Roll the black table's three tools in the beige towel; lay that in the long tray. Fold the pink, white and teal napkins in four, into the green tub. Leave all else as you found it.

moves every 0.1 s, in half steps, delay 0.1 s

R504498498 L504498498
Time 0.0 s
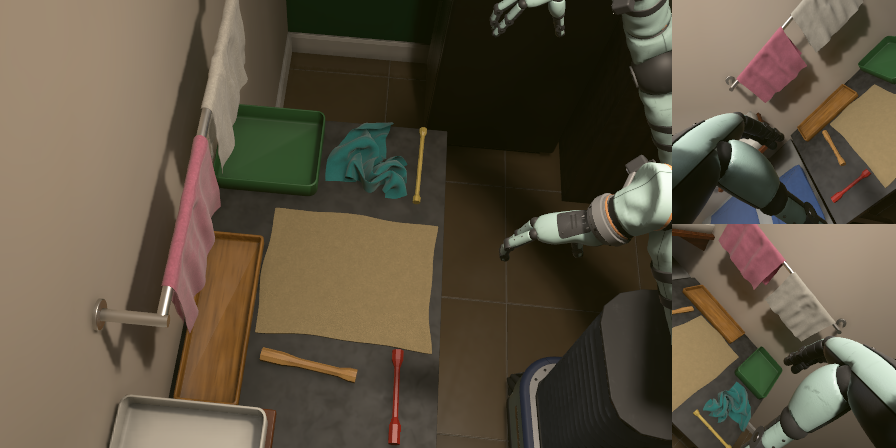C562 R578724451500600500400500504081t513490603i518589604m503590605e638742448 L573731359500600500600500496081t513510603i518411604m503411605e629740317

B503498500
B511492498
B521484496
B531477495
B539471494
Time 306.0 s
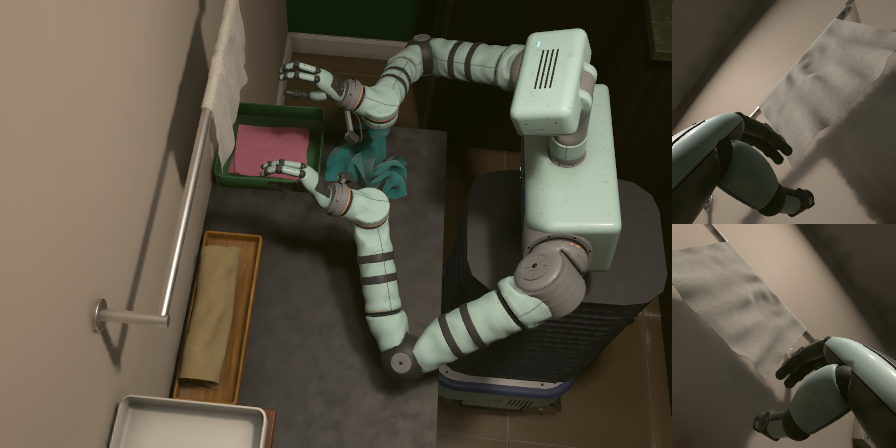C562 R479796480401514509486401501040t513513605i518565605m503566605e556842538 L473797427401514510514599498040t512487605i518434605m503434605e538846357

R503498499 L503496499500498500500
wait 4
R502496501 L502498501
hold
R502496501
hold
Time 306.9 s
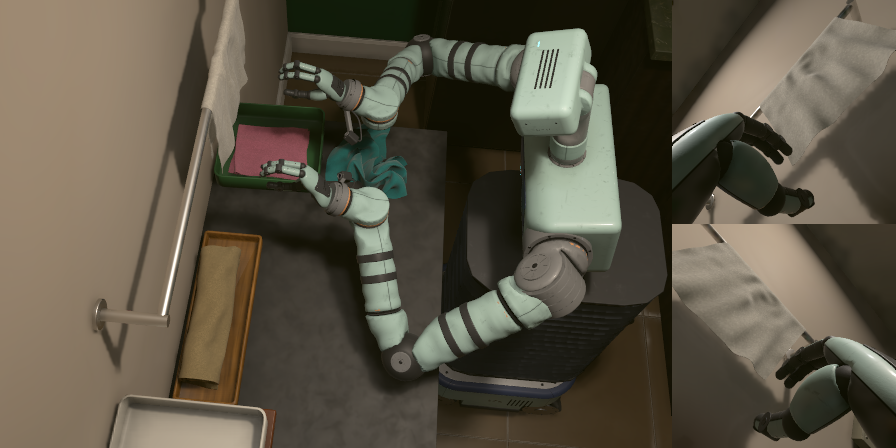C562 R479796480401514509486401501040t513513605i518565605m503566605e556842538 L473797427401514509514599498040t512487605i518434605m503434605e538846357

hold
R500492500500500504500 L500492500501500505500
R497488498501500510500 L498486499501500510500
R492484498503500515500 L494484499501500514500
R488480497501500519500 L491480499501500519500
R488478497502500520500 L489480498502500520500
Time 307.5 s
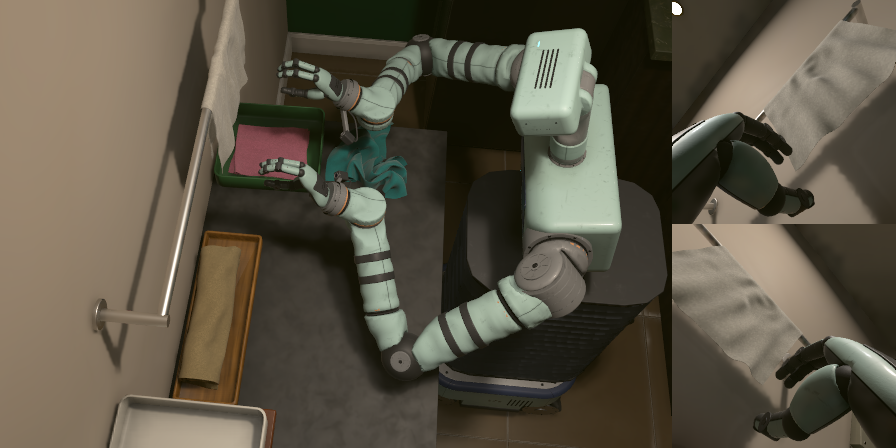C562 R478794480401507509493400500040t513513605i518565605m503566605e556841538 L472795427401507509507600499040t512487605i518434605m503434605e538845357

R488480497504500521500 L488480497502502520500
R486480496501500522500e489490491 L487482499501502522500
R483482497501500522500e485488489 L485482498503500523500
R482484499503500523500 L483484497503500523500
R480484498502500524500 L482486499503500523500e489486510
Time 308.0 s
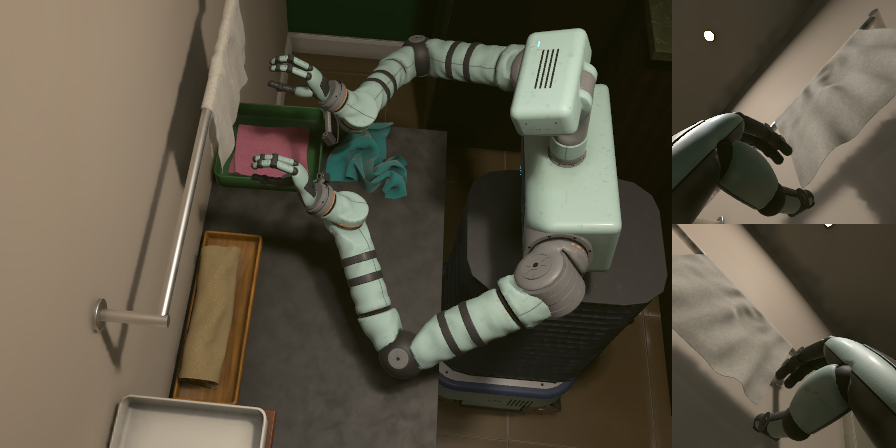C562 R473789479401487509513401499040t513513605i518565605m503566605e553839535 L468790426401487509487599501040t512487605i518434605m503434605e537843358

R480486498501500522500 L481486501503500523500
R479488497502500520500 L479488500501500522500
R479490497502500520500 L478490498501500519500
R478492498501500519500 L478490498502500517500
R477490500502500517500 L477490500502500517500
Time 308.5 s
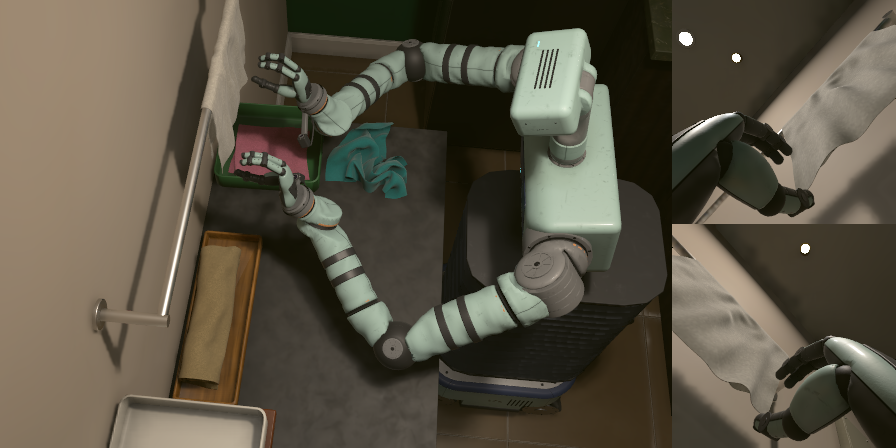C562 R467785478406467509533406497040t513513605i518565605m503566605e549838530 L461787426406467509467594503040t512487605i518434605m503434605e534840361

R478490501502500513500 L478490501501500514500
R481488501 L481488501500500507500
R484486500501500503500 L484484500
R491480499 L491480499
R497478501 L498480499
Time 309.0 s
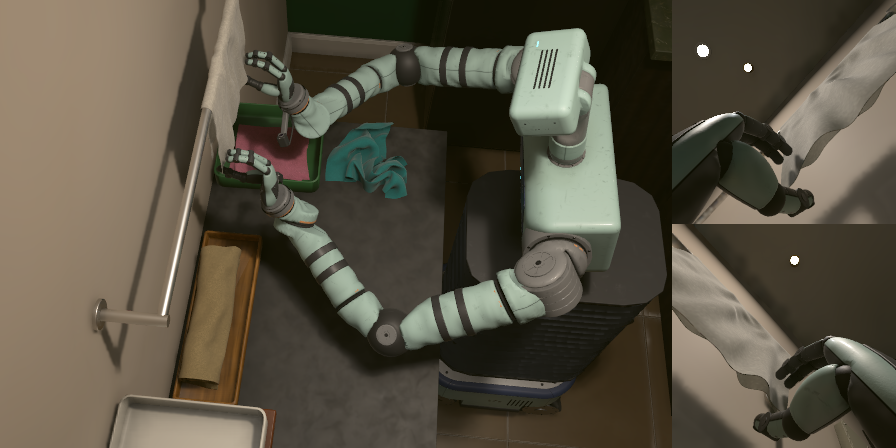C562 R460783479410457508542410496040t513513605i518565605m503566605e545834525 L455784426410458508458591504040t512487605i518434605m503434605e531836367

R502482501 L503482499
R503486499 L503486499
hold
L503496499
hold
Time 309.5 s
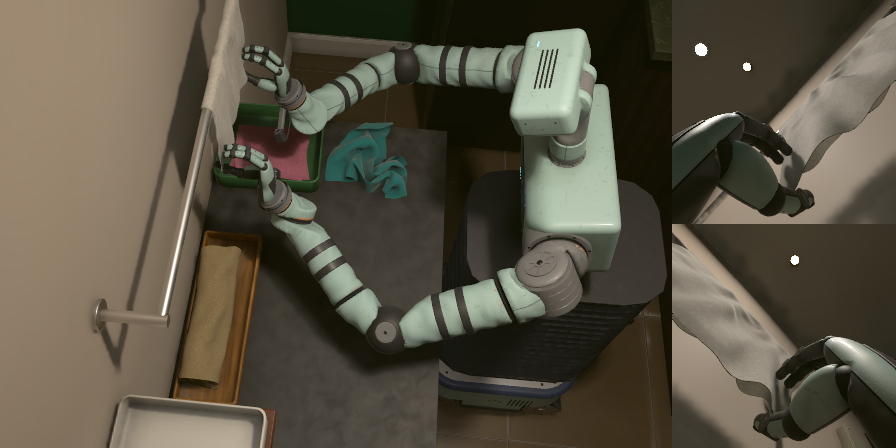C562 R460779478410457509542410496040t513513605i518565605m503566605e544833524 L454781426410458508458591504040t512487605i518434605m503434605e530835367

hold
Rt500506500i500495500m500495500 Lt500494500i500505500m500505500
hold
Rt500506500m500495500 Lt500494500i500505500m500505500
Rt500505500i500496500m500495500 Lt500494500i500505500m500505500
Rt500505500i500496500m500495500 Lt500495500i500505500m500505500
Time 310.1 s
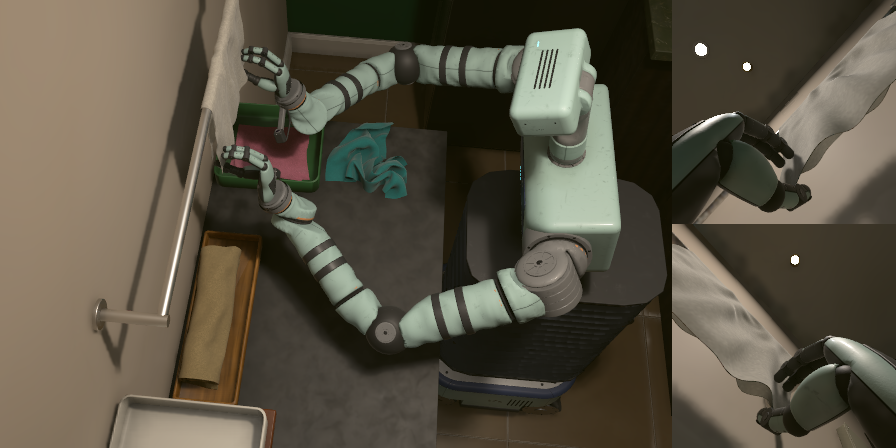C562 R460779478410457509542410496029t513519605i518561605m503561605e544833524 L454781426410458508458591504029t513481605i518440605m503439605e530835367

Rt500505500i500496500m500495500 Lt500495500i500505500m500505500
Rt500505500i500496500m500495500 Lt500495500i500505500m500505500
Rt500504500i500496500m500495500 Lt500494500i500505500m500505500
Rt500505500i500496500m500495500 Lt500494500i500505500m500505500
Rt500505500i500496500m500495500 Lt500494500i500505500m500505500
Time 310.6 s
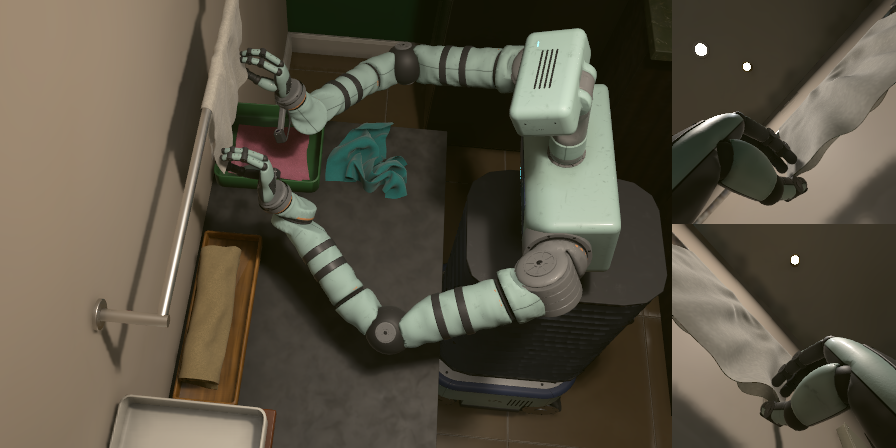C562 R460779478410457509542410496015t513526605i518554605m503553605e544833524 L454781426410458508458591504013t513473605i518447605m503447605e530835367

Rt500505500i500496500m500495500 Lt500494500i500505500m500505500
Rt500505500i500495500m500495500 Lt500494500i500506500m500505500
Rt499505500i500495500m500495500 Lt500494500i500506500m500505500
Rt499505500i500495500m500495500 Lt500493500i500506500m500505500
Rt500506500i500495500m500494500 Lt500493499i500507499m500505500
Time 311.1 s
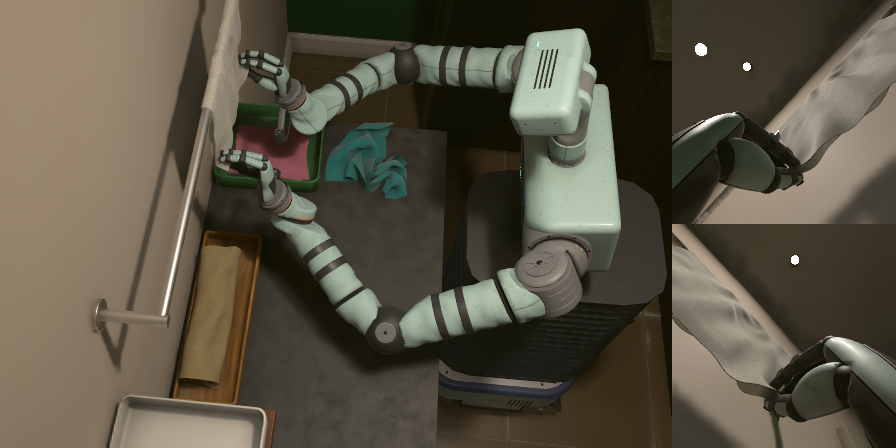C562 R460779478410457509542410496001t513533605i518548605m503545606e544833524 L454781426410458508458591504000t513466606i518454606m503454606e530835367

Rt500506500i500495500m500494500 Li500508498m500506500
Rt500507499i500494499m500494499 Lm500507499
Rt500505498i500492498 Lt500487496i499507497m501504497
Rt501504498 Lt501480494i498511496m501506496
Rt501514496i499494498m501495497 Lt502475491i497515494m501507495
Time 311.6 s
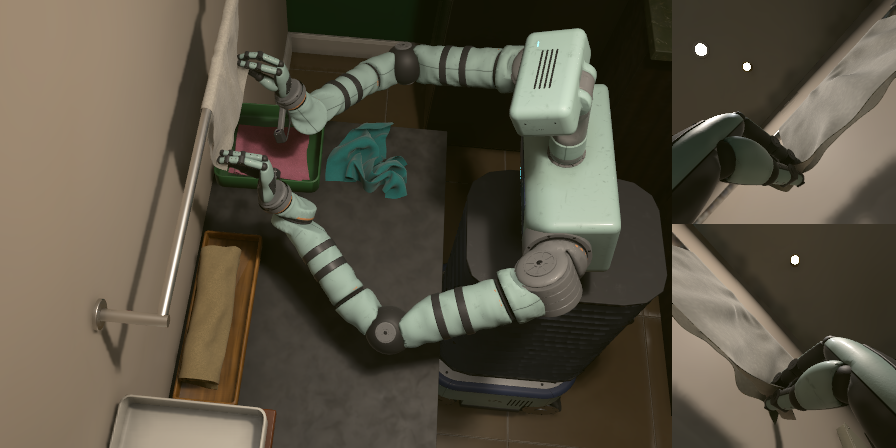C562 R460779478410457509542410496000t512533606i519543606m503542607e544833524 L454781426410458508458591504000t513466606i519456606m503456607e530835367

Rt502521493i498492496m501493496
Rt503526491i498489495m501492496
hold
Li494514494
hold
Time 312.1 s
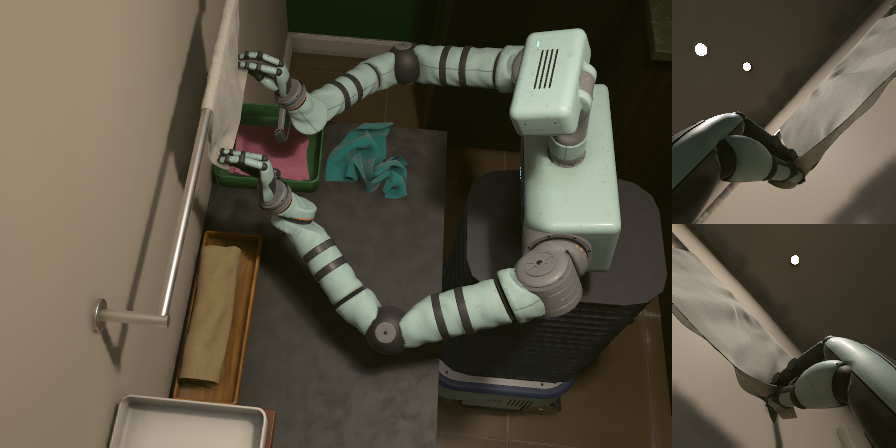C562 R460779478410457509542410496000t512536606i520542605m503542607e544833524 L454781426410458508458591504000t515466606i522456606m503456606e530835367

Rm501491495
Li493511495
Li493511495
hold
Li498514494
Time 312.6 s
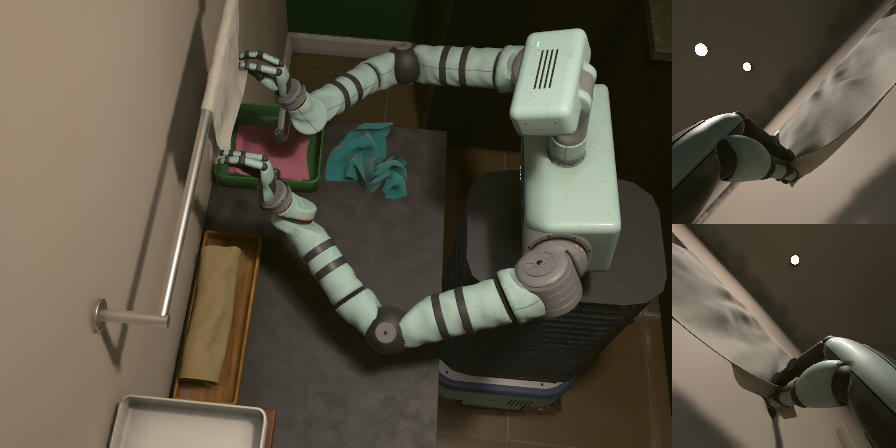C562 R460779478410457509542410496000t512536605i520542605m502542607e544833524 L454781426410458509458591504000t510461604i517456606m503457605e530835367

hold
R508494502499500495500 L507494500500500496500
R516492500498500487500 L517490498500500488500
R526488499498500480500 L527486497499500481500
R532484498498500476500 L533482496498500476500
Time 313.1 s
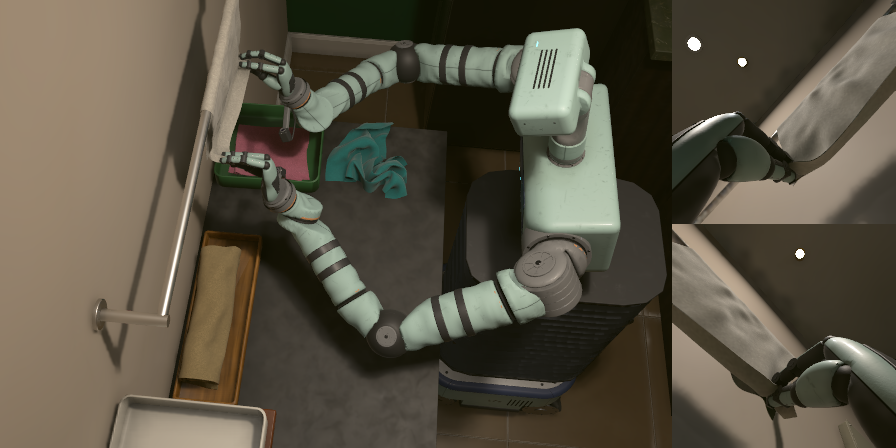C562 R461779479407464509536407497000t512536605i520542605m502542607e545833526 L456780426407464508464593504000t508461604i514455606m502456606e531835365

R532484498497500473500e509498524 L533482496496500472500
R529484498497500470500e507492520 L530480497497500470500e503496483
R526484499497500470500 L527482497498500471500e500490488
R526482499498500471500 L525482496498500471500
R523484500498500471500 L525480496497500470500
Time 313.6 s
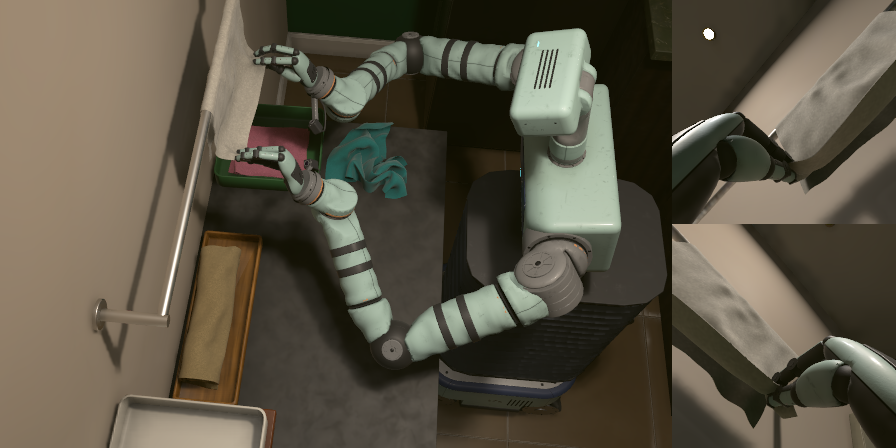C562 R468776478401491510509400499000t512537605i520542605m502542607e548833532 L463777425401490509490600501000t508461604i515455606m502455607e532836360

R522484499497500470500 L523480497497500470500
R520484498496500472500 L520482498497500473500
R517486498498500476500 L517484498498500476500
R513488501499500481500 L513488498498500480500
R509490501498500487500 L510490499499500486500
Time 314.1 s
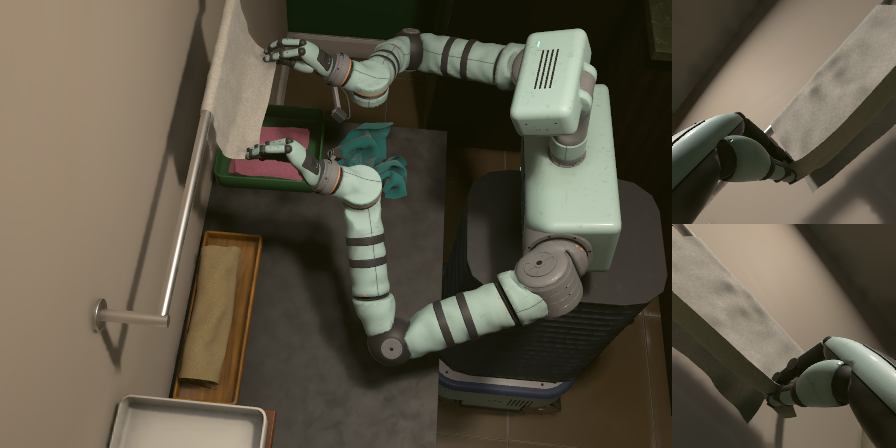C562 R473774478402516509484401501000t512537605i520542606m502542607e547830532 L468774425402516509516599499000t508461604i515455606m502455607e531832360

R504492500498500492500
L503496499499500497500
hold
hold
B498501500
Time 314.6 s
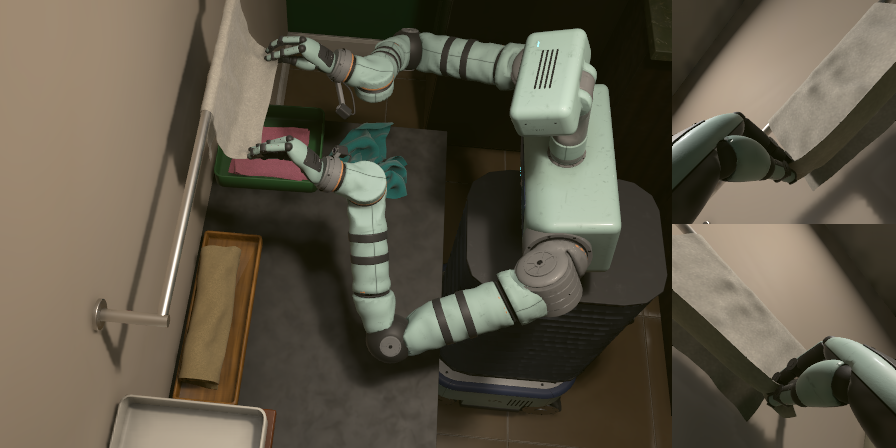C562 R474773478403521509479402502000t512537605i520543606m502542607e546828531 L469773425403521509521598498000t508461604i515455606m502455607e530831361

B489504500
B475510499
B463516499
B454519499
R512492491 B450521500
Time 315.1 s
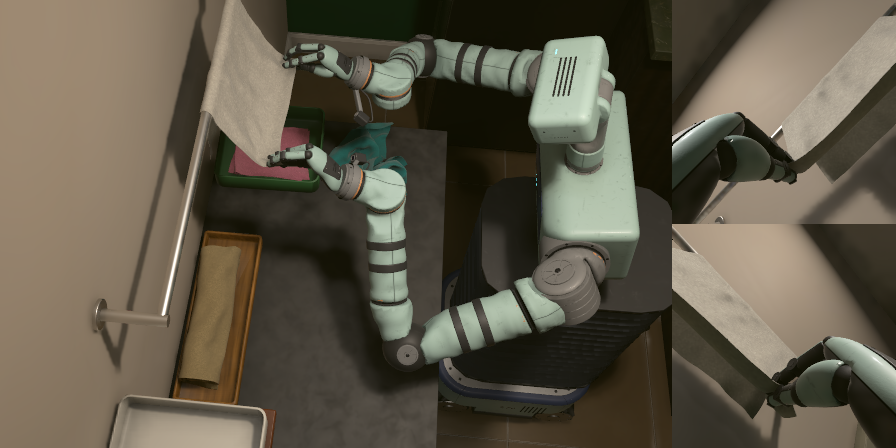C562 R485774473403521509479402502000t512537605i520543606m502542607e555828526 L480773419403521509521598498000t508461604i515455606m502455607e540831356

B451521500
B456518499
B466514499
B480508500
hold
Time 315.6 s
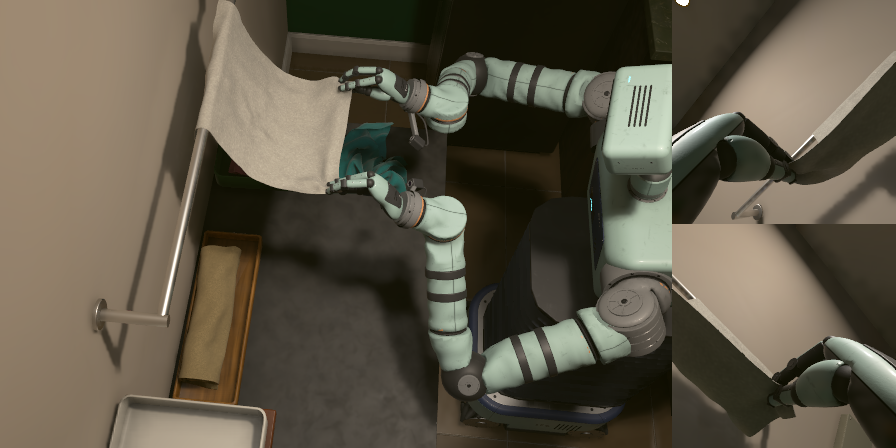C562 R509773460403521510480402502000t512537605i520543606m502542607e579829514 L504773407403520510520598498000t508461604i515455606m502455607e563831344

hold
hold
hold
hold
hold
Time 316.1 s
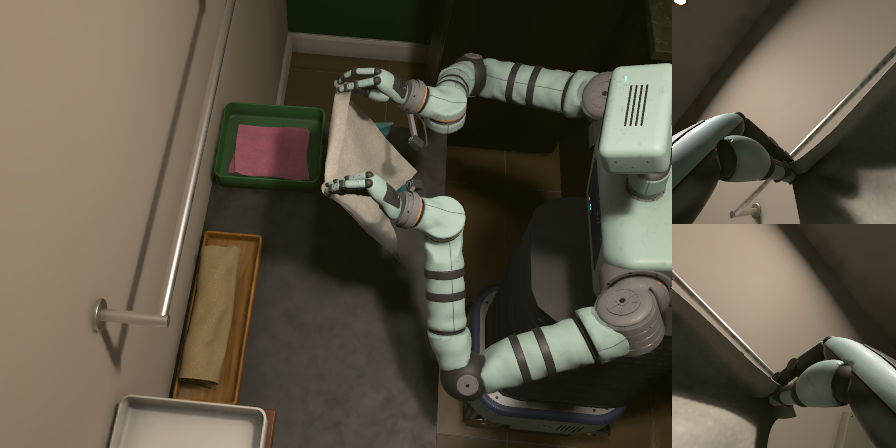C562 R508774461403521509479402502000t512537605i520543606m502542607e581829513 L503774407403521510521598498000t508461604i515455606m502455607e564831344

hold
hold
hold
hold
hold
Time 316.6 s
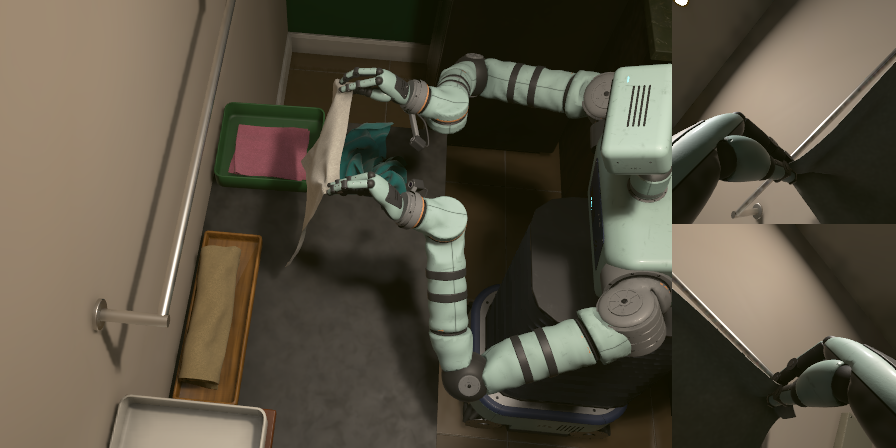C562 R508774461403521509479402502000t512537605i520543606m502542607e581829513 L503774407403521510521598498000t508461604i515455606m502455607e564831344

hold
hold
hold
hold
hold
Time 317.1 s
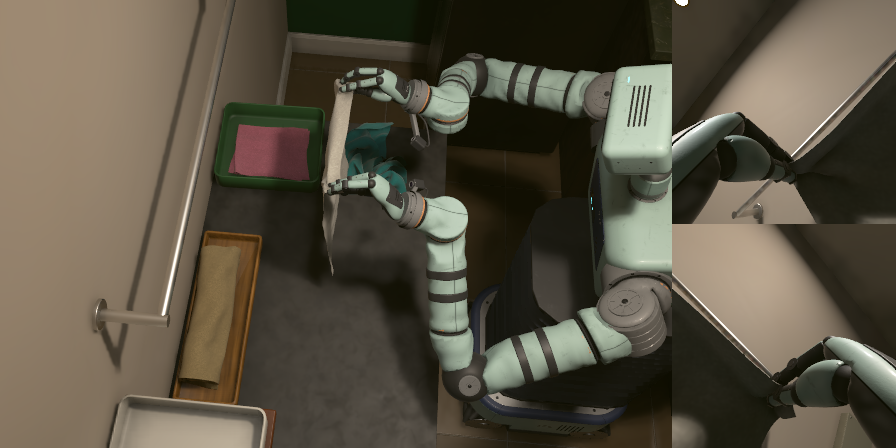C562 R508774461403521509479402502000t512537605i520543606m502542607e581829513 L503773407403521510521598498000t508461604i515455606m502455607e564831344

hold
hold
hold
hold
hold
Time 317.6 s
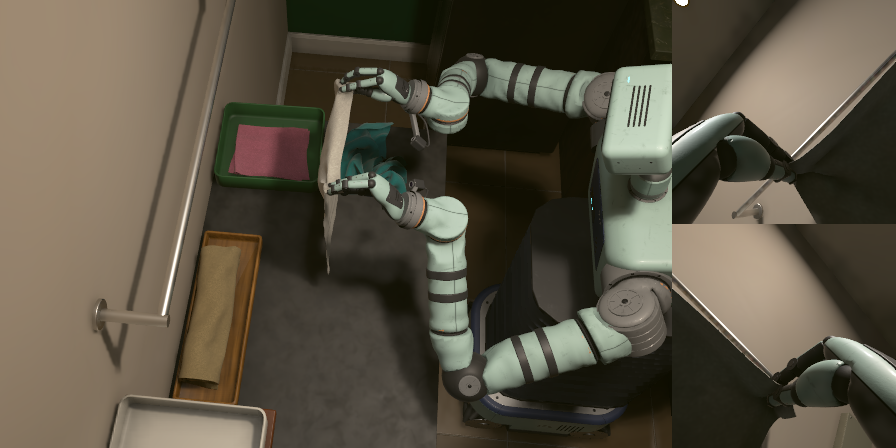C562 R508774461403521509479402502000t512537605i520543606m502542607e581829513 L503773407403521510521598498000t508461604i515455606m502455607e564831344

hold
hold
hold
hold
hold
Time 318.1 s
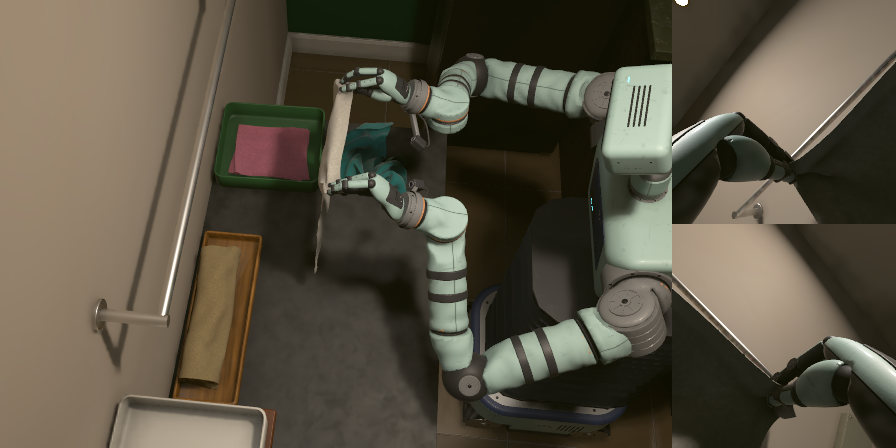C562 R508774461403521509479402502000t512537605i520543606m502542607e581829513 L503773407403521510521598498000t508461604i515455606m502455607e564831344

hold
hold
hold
hold
hold
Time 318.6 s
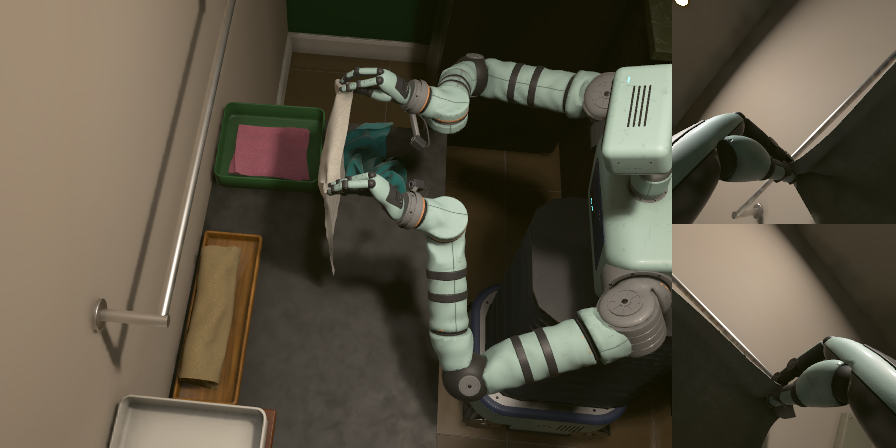C562 R508774461403521509479402502000t512537605i520543606m502542607e581829513 L503773407403521510521598498000t508461604i515455606m502455607e564831344

hold
hold
hold
hold
hold
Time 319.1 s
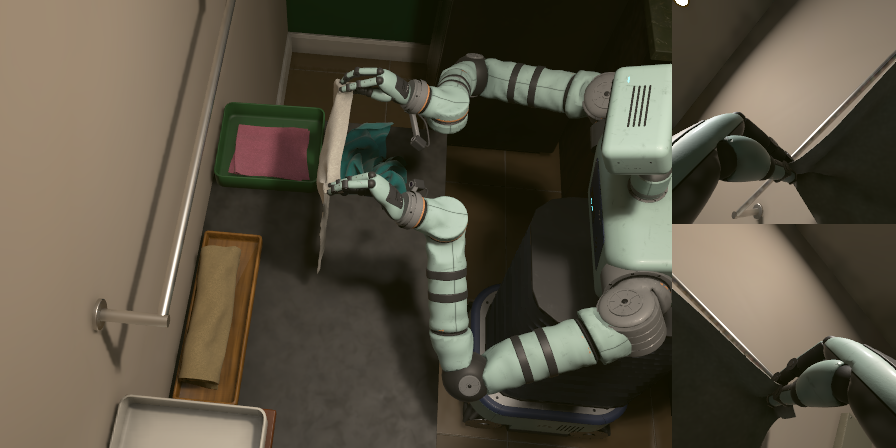C562 R508774461403521509479402502000t512537605i520543606m502542607e581829513 L503773407403521510521598498000t508461604i515455606m502455607e564831344

R507496495499500497500 L507496495499500497500
R512496488500500493500 L512496488500500493500
R516496484499500490500 L516496481499500490500
R520496482500500488500 L519496479498500487500
R521496480498500487500 L522496478498498487500
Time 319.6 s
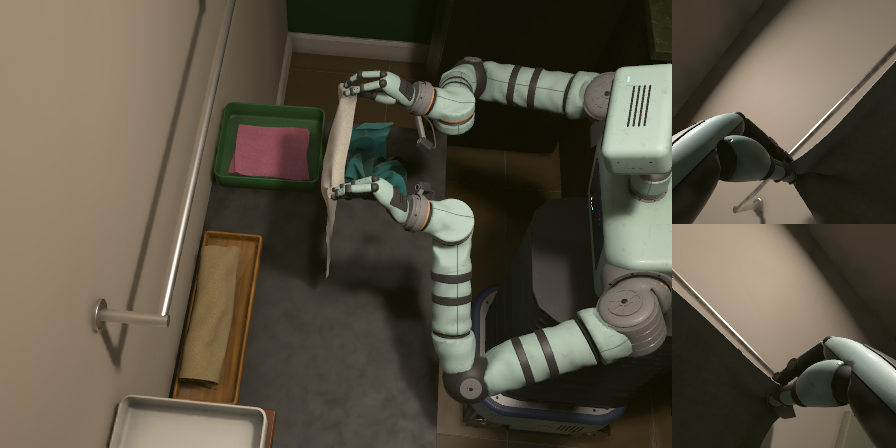C562 R510774458404527509473404503000t512537605i520543606m502542607e579829511 L505774404404527510527596497000t508461604i515455606m502455607e565831342

R521496480498500487500 L519498479498498487500
R520498482498500487500i496489495 L519498479499500486500
R522498483499500486500 L521498480499500486500
R523498481499500486500 L523498481498498487500
R522498483499500486500 L523498481498498487500
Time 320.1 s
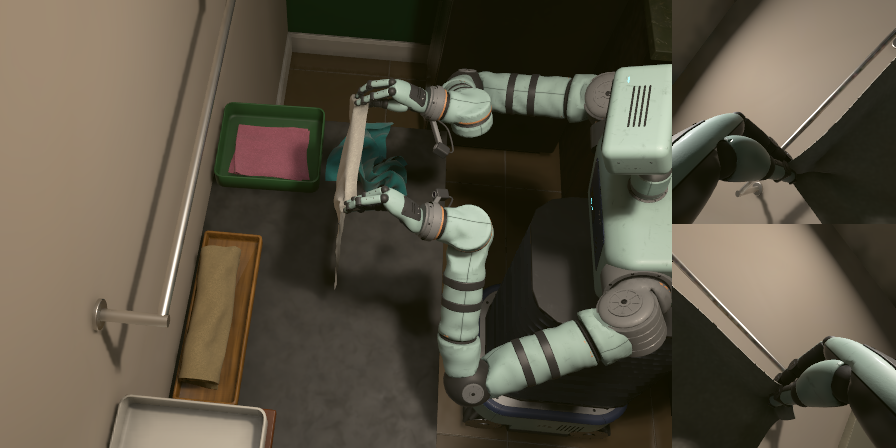C562 R516774453408539508461408504000t511538605i518543606m502542607e576829503 L511774399408539509539592496000t508461604i515455606m502455607e565831341

R522500483499500486500e491496472 L521498480499500486500e500496496
R524500484498500487500 L521500480499500486500e500496496
R524500484499500486500 L523500481499498486500
R522502485499500486500 L522502483497498485500
R522502485499500486500 L522502483497500485500
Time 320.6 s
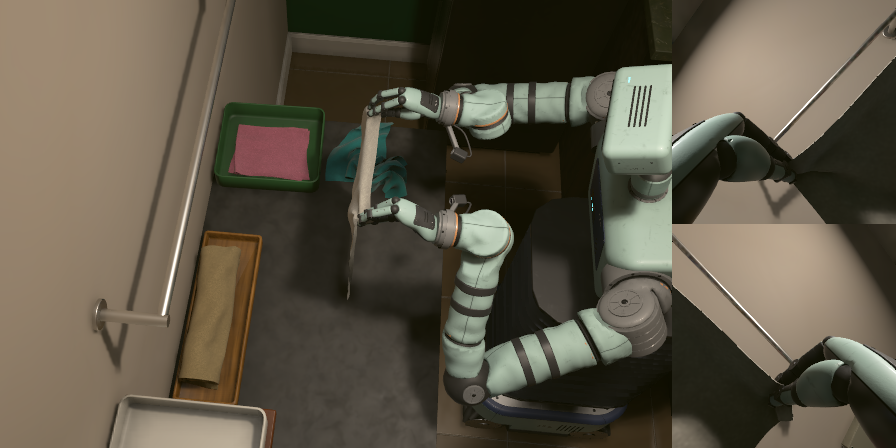C562 R521776447414551507449414505000t511538605i517544606m502542607e574829493 L516776393414551508551586496000t508461604i515455606m502456607e565831342

R522504485499502486500 L524504484499500486500
R523504488499502486500 L524504484499500486500
R523504488499500486500 L522504485497498485500
R522506490499500486500e499502469 L519506488499498486500
R518506492500500488500e499498481 L518506490498500487500
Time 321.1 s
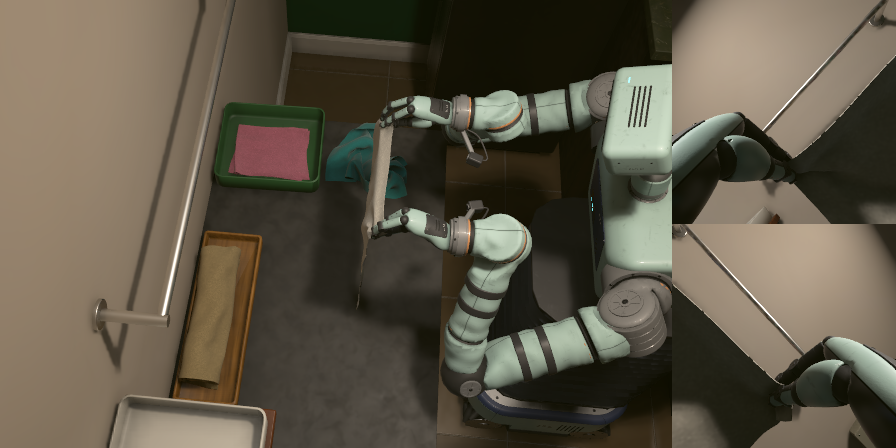C562 R527778443422562507438422505000t511538605i517544606m502542607e573830480 L522778389422562508562578494000t508461604i515455606m502456607e564831346

R514502496500500493500e499496490 L514502492498500492500
R511500497499500495500e499496495 L510500494499498495500
Re500498500
R503498502
hold
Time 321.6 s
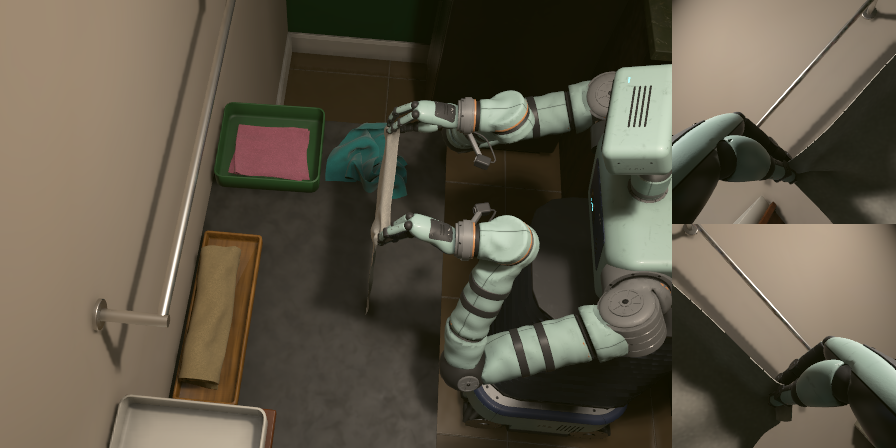C562 R530779442426567506434426506000t511538605i517544606m502542607e573830476 L524780387426567507566574494000t508461604i515455606m502456607e563831349

hold
L503496499
hold
Le500492479
Le505472445
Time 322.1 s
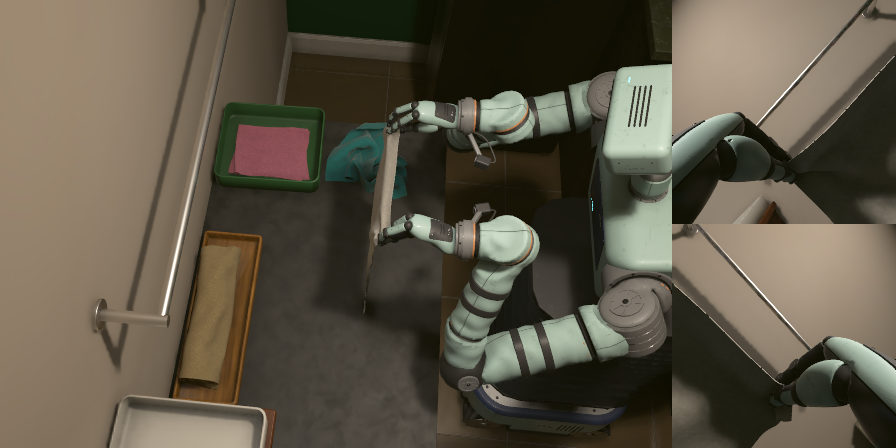C562 R530780442426567507433426506000t511538605i517544606m502542607e573830476 L524780387426567507567574494000t508461604i515455606m502456607e563831349

Le512452417
L504496500e517442408
Le523434414
Le528428421
Le533426429
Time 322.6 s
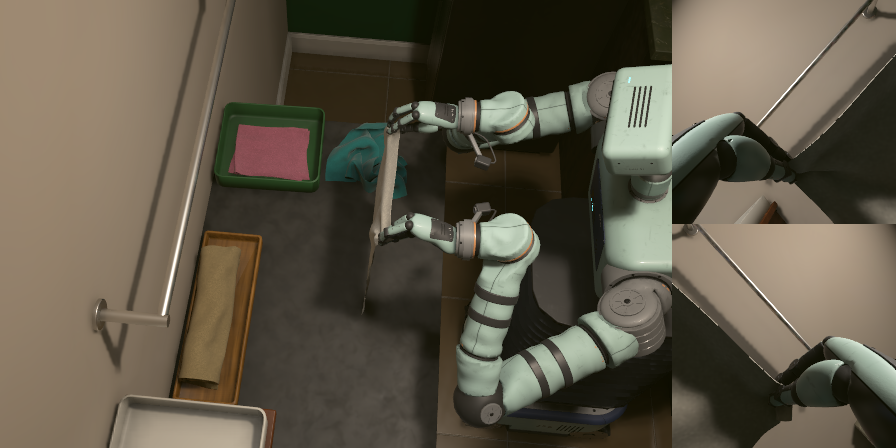C562 R530779442426567507434426506000t511538605i517544606m502542607e573830476 L525779387426567506566575494000t508461604i515455606m502456607e566818330

Le533432443
Le522460467
L503496499
L500498500
hold
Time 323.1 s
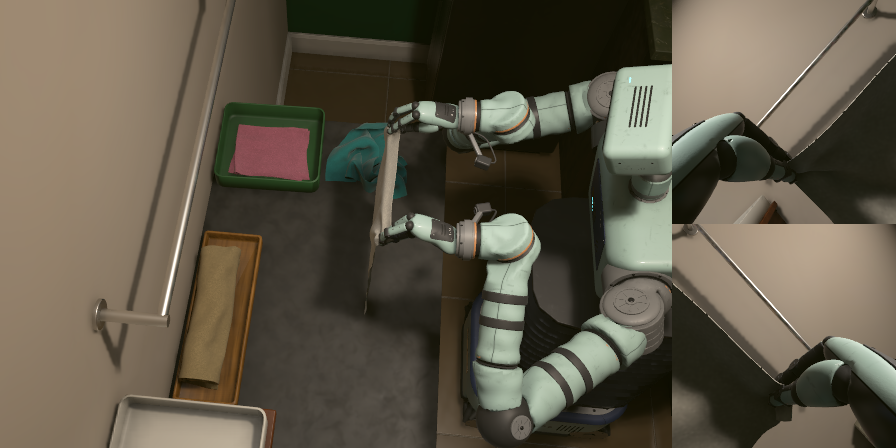C562 R530780442426567507433426506000t511538605i517544606m502542607e573830476 L525779387426567507566575494000t509461604i515455606m502456607e573804318

hold
hold
Re495486525
Re489464558
Re490442580
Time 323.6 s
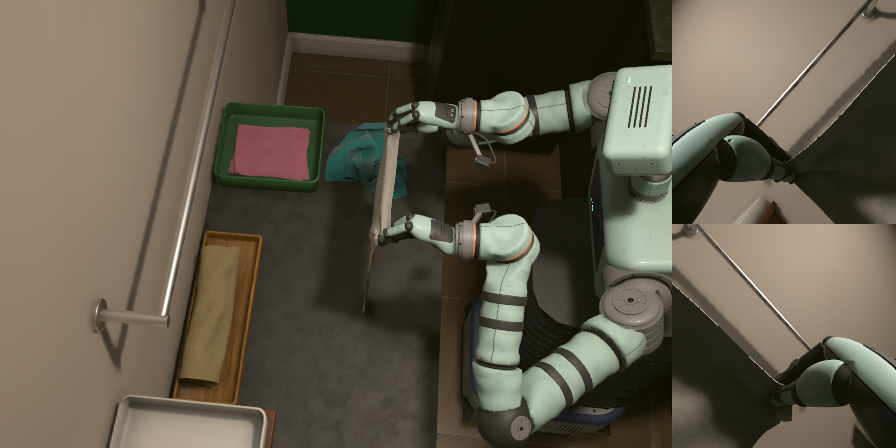C562 R530779441426567507434425506000t511538605i517544606m502542607e572829478 L525780387426567507567574494000t509461604i515455606m502456607e573804318

Re497428589
Re504416588
R504496505e511406583
Re520396577
Re529392566
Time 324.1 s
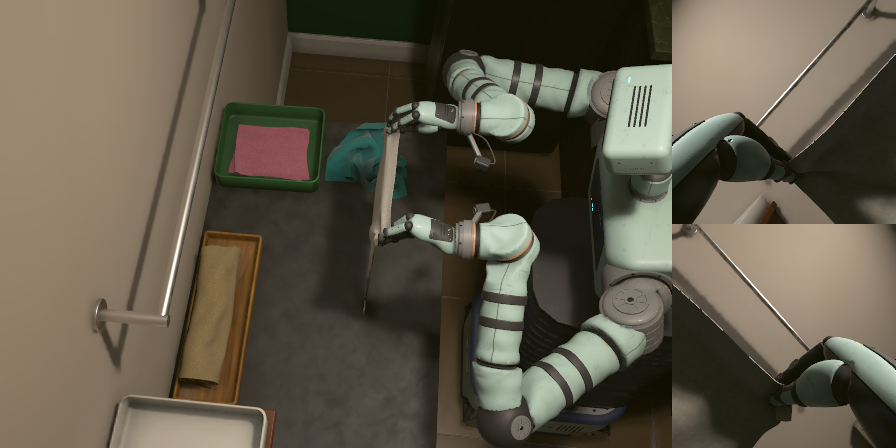C562 R530779442425566507434425506000t511538605i517544606m502542607e572809499 L525780387426567507567574494000t508461604i515455606m502456607e573804318

R501498505499500497500e522430541
Re511470516
R502498504
hold
hold
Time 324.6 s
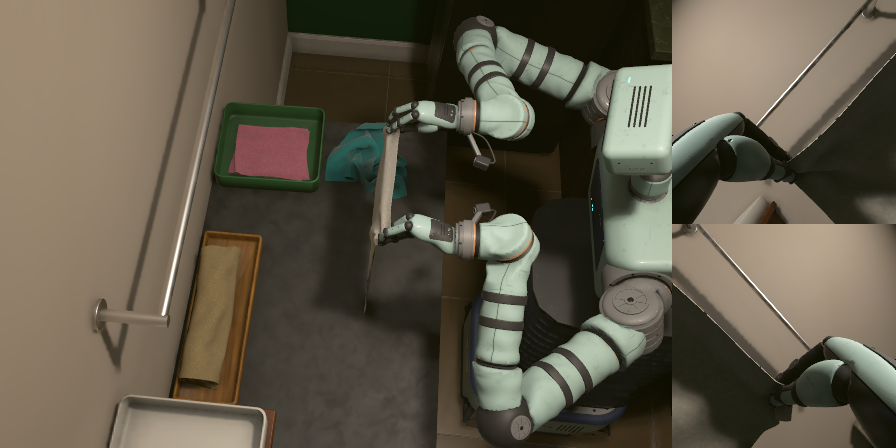C562 R530779442426567507434425506000t511538605i517544606m502543607e576793507 L525780387426567507567574494000t509461604i515455606m502456607e573804318

hold
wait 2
R498502503498500499500 L497502501501500498500
R490508506499500497500 L490508501
R483516506500500496500 L482514503500500496500
R478520506499500495500 L477518503499500495500
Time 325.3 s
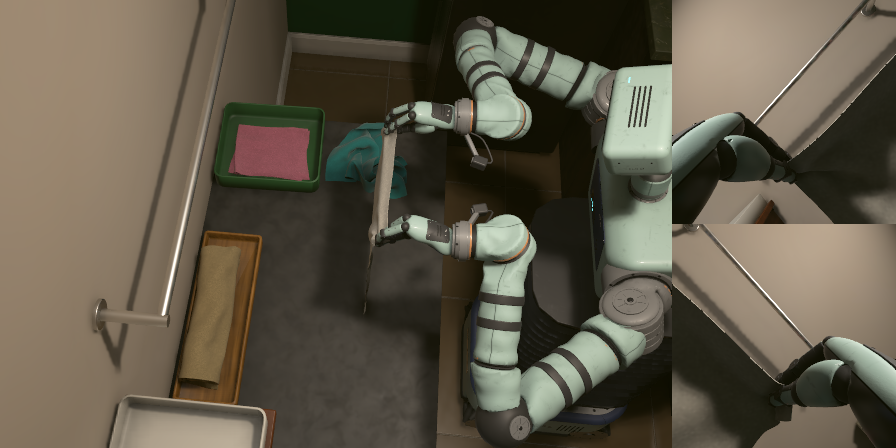C562 R528781442427568507432426506000t511538605i517544606m502543607e576794508 L523781388427568507567574494000t509461604i515455606m502456607e573805318

R478520506499500495500 L476520502499500495500
R478520506499500495500 L476520502499500495500
R475520506499500495500 L477518503499500495500
R475520506499500495500 L476518502500500496500
R475520506499500495500 L476520502500500496500
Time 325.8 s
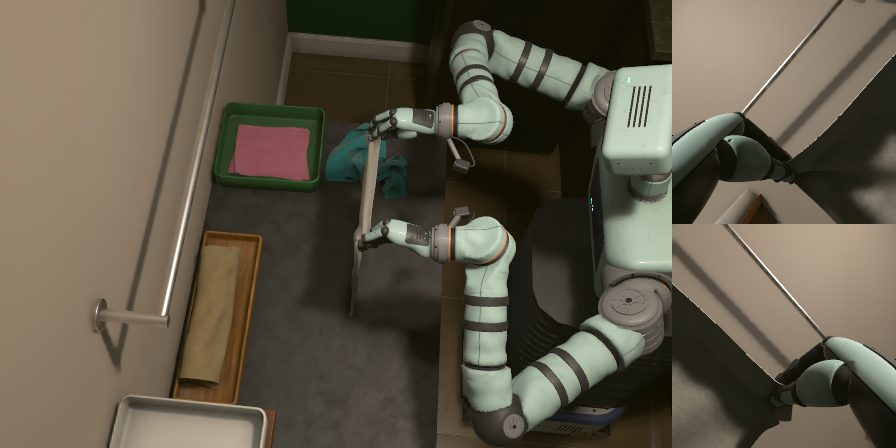C562 R521787443431572506429430506000t511538605i517544606m502543607e576798508 L516787388431572507572569493000t509461604i515455606m502456607e572808319

R476520505499500495500 L476520502499500495500
R476520505499500495500 L476520502499500495500
R477520507501500494500 L475520504500500496500
R477518507501500494500 L475518504500500496500
R475518506499500495500 L476518502499500495500
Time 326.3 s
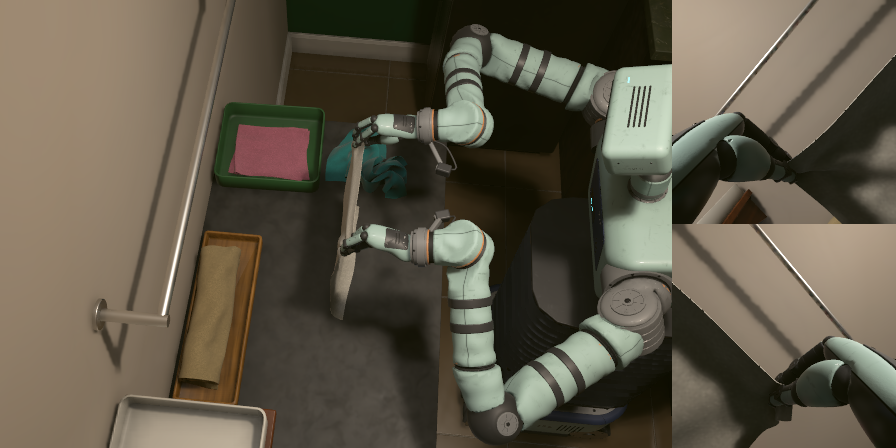C562 R514793443435576506425435506000t511538605i517544606m502543607e575800508 L509793389435575507575566493000t509461604i515455606m502456607e571812321

R475520506499500495500 L476520502499500495500
R475520506499500495500 L476520502499498495500
R475518506499500495500 L476518502499498495500
R475518506499500495500 L476518502500500496500
R475520506499500495500e499502497 L474518501500500496500
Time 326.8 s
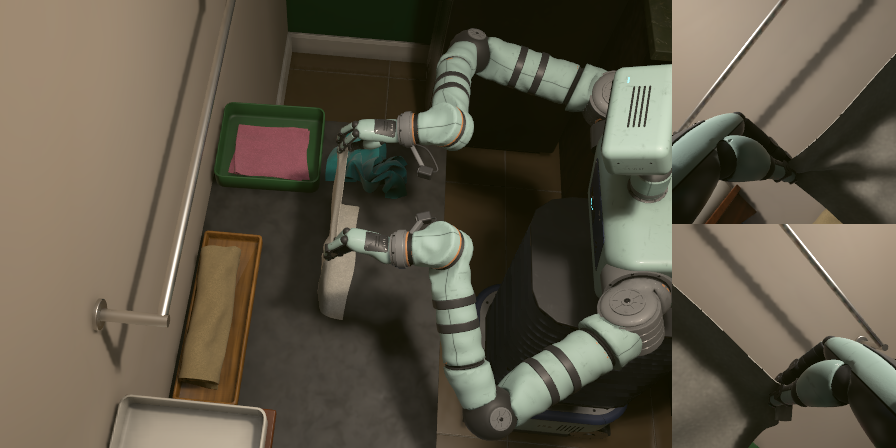C562 R507799444439579506421439507000t511538605i517545606m502543607e575803507 L502799390439579505579561493000t509461604i515455606m502456606e569814323

R475520506499500495500 L474518501499500495500
R475518506500500496500 L475518504499500495500
R474518505500500496500 L475518504500500496500
R474516505499500495500 L474518501500500496500
R475516506 L474518501499500495500
